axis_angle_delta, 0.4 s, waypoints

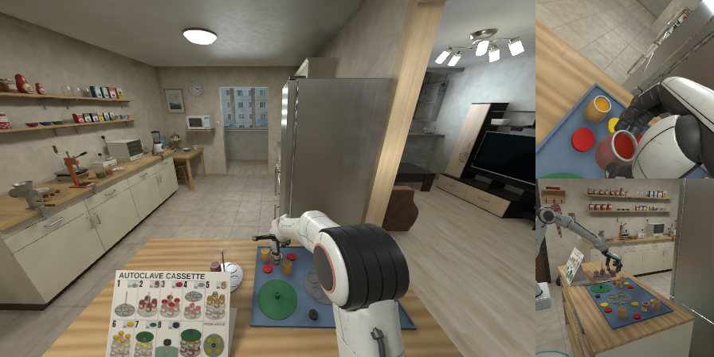R 713 115 147, 0 -2 -100, 100 4 0, 45, tips 22 33 176, 34 100 178, 9 99 178, -15 61 80, -31 60 72. Base. Camera 35 157 819, 93 0 -37, 0 -100 0

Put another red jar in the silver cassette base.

position: 2.3 14.6 0.6; rotation: 0.04 -0.01 1.00 23.2; gripper: 3.0; thumb: 0.1 2.4 -0.6; index: -0.2 -1.2 -0.2; middle: 0.0 -1.3 -0.4; ring: 0.0 0.0 0.0; little: 0.1 0.0 0.0
base: 0.0 0.0 0.0
